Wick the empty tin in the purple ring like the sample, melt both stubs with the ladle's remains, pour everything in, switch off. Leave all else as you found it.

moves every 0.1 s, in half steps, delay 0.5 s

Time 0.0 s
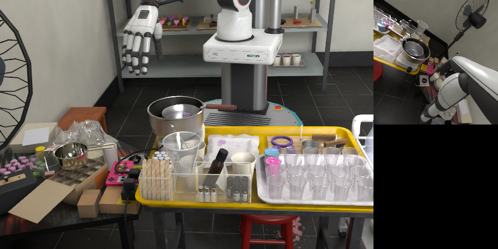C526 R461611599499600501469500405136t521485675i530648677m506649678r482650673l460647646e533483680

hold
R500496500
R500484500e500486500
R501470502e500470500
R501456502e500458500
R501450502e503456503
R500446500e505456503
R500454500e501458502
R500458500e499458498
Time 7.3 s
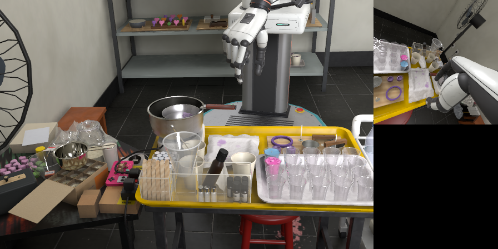C526 R543609546500600502428501431040t522523677i522607678m509562605r485557594l469555585e568461633

R569550448497508500500
R567556452497506500500
R563558456
R555554460
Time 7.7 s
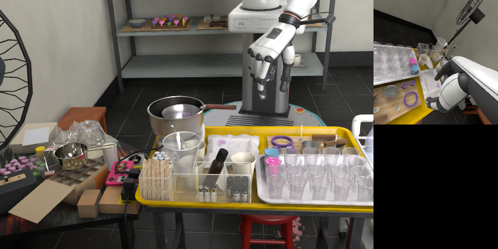C526 R560618534500600501419500441041t522523677i522609678m509562605r485557594l469555585e577471619

R545546466499500498500
R530532477
R512512490
hold
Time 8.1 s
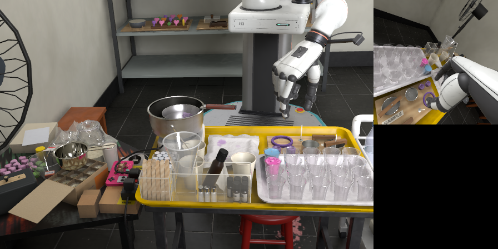C526 R575630522500600500415500448041t522523677i522609678m509562605r485557594l469555585e587485608

hold
hold
hold
hold
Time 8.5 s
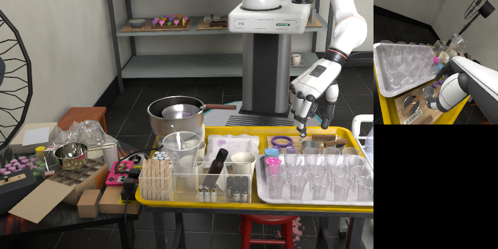C526 R585640515500600501414500449041t522523677i522609678m509562605r485557594l469555585e593498602

R497496503
hold
hold
hold
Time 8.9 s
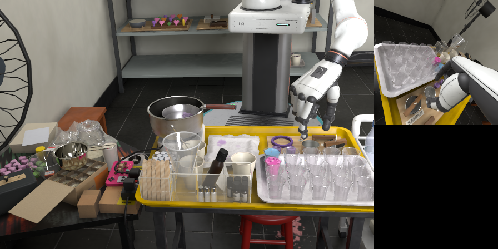C526 R585641514500600500414500448041t522523677i522609678m509562605r485557594l469555585e593498601

R498518513
R494540521
R494546521
R496534511
R500528506
R498524501
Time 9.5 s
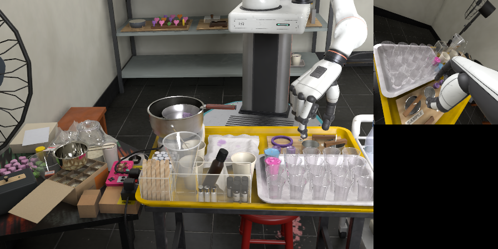C526 R585640514500600500414500448041t522523677i522609678m509562605r485557594l469555585e593497602

R498516501
hold
hold
hold
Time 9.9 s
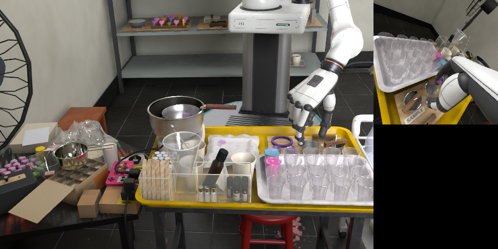C526 R584649518500600500414500448041t522523677i522609678m509562605r485557594l469555585e593502600

Rt500503500i500498500
Rt500506500i500496500
hold
Rt500505500i500496500
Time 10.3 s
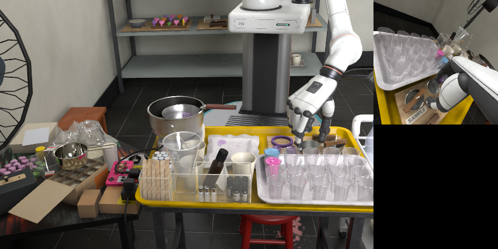C526 R584653518500600500414500448041t522523677i522609678m509562605r485557594l469555585e594505598

Rt500504500i500496500
Rt499504500i499496500
Rt499504500i499496500
Rt500504500i500496500
Rt500499500i500500501
Rt501503499i501497499l501500499
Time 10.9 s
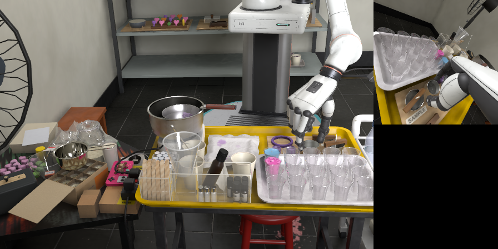C526 R584653518500600500414500448034t522529677i522605678m509562605r485557594l469555585e594505598

Rt501507499i501493499m500500496r500501497l501501497
Rt501510498i501490498r501500496l501501496
Rm500500495r501500496
Rt500510498i500490498m500500495r500500496l501501496
Rr500500496
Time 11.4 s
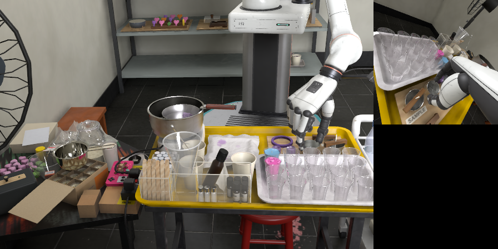C526 R584653518500600500414500448029t521532677i522603679m509561605r485557594l469555585e594505598

Rm500500496r500500496l501501497
Rm500500496r500501496l500501497
R500492503
R500468503m500500496r499501496l500501497
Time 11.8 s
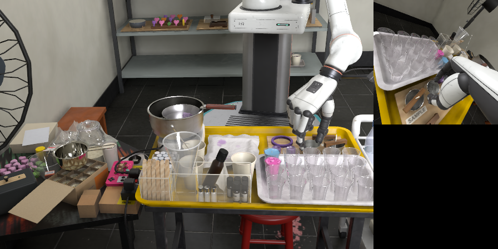C526 R584653518500600500414500448026t522534676i522601678m509562600r486557590l470556581e594505598

R498444501498498501500m500501496r499501496l500501497
R495432504497494500500
R491436511496488498500
R480456517496480501500m500502498r500502499l500500499
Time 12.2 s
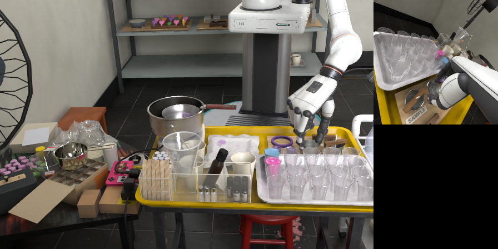C526 R584653518500600500414500448026t521534676i521601678m509562595r486557585l470558576e594505598

R476478524497476503500
R473492526498474501500
R470494526500472500500r500502499
R470498526500470500500
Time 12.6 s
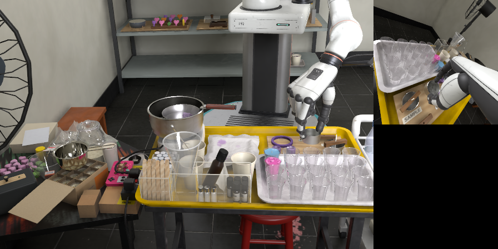C526 R584641518500600498416499446027t521534676i521601678m509563590r486558581l469559573e592497602

R473498526500472500500
R475498527502472499500
R474498525502472499500
R473500526502474499500
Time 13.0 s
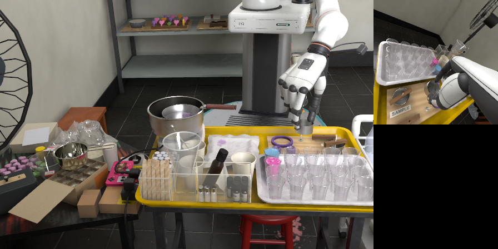C526 R579637522499600496428497431027t521534676i521601678m509564589r486560580l469559573e588488607

R474500525503474500500
R475504527503474500500
R477510522503478500500
R483526517501484502500
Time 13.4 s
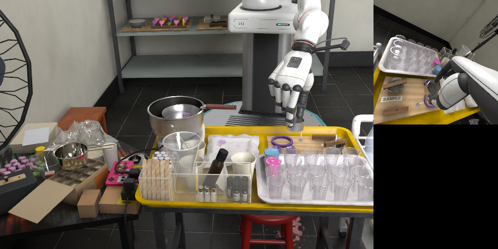C526 R573637528500600497445498417027t521534676i521601678m509564589r486561579l469559572e581483609

R489540512500492500500
R494542505
R498534501499498498500
R500520503
